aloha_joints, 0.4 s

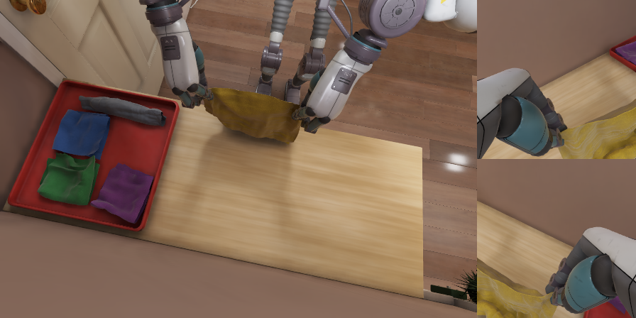R joints 134 74 -101 121 80 -56 52, 672 -283 228, -7 27 -96, 100 7 -5, 0, tips 17 53 153, 30 61 154, 4 61 155. L joints 145 31 -114 117 69 -55 92, 683 -55 218, -7 -19 -98, -99 14 4, 0, tips 20 -51 153, 30 -63 155, 6 -62 154. Torso joints 401. Base. Camera 980 -177 765, -29 -1 -96, -14 99 3
[2.531, 0.544, -1.993, 2.044, 1.198, -0.958, 1.604, 0.00, 0.020, -0.051, 0.153, 0.030, -0.063, 0.155, 0.006, -0.062, 0.154, 2.345, 1.297, -1.765, 2.103, 1.393, -0.976, 0.904, 0.00, 0.017, 0.053, 0.153, 0.030, 0.061, 0.154, 0.004, 0.061, 0.155, 0.401, 0.000, 0.000, 0.000]

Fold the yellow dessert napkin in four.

[2.492, 0.515, -2.012, 1.952, 1.221, -0.915, 1.545, 0.00, 0.026, -0.087, 0.136, 0.028, -0.037, 0.143, 0.007, -0.051, 0.148, 2.300, 1.240, -1.772, 2.011, 1.405, -0.943, 0.870, 0.00, 0.026, 0.088, 0.136, 0.028, 0.037, 0.143, 0.007, 0.049, 0.148, 0.400, 0.000, 0.000, 0.000]
